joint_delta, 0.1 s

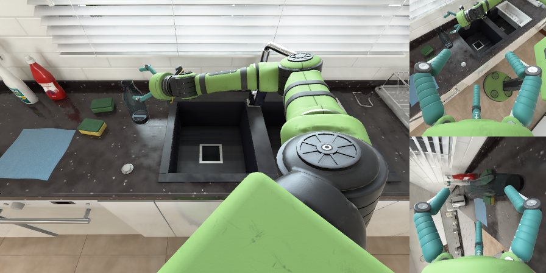R joints 67 65 -85 101 14 -29 -57, 649 -293 1120, 90 16 -41, -20 -69 -70, 102. L joints 68 46 -24 117 -66 85 17, 401 84 1383, 10 -84 -54, -85 -35 40, 102. Torso joints 887. Camera 104 -53 1549, 43 -43 -79, -71 -71 0

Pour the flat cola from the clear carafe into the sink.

R489490506484484510508500 L500500500500500500500500
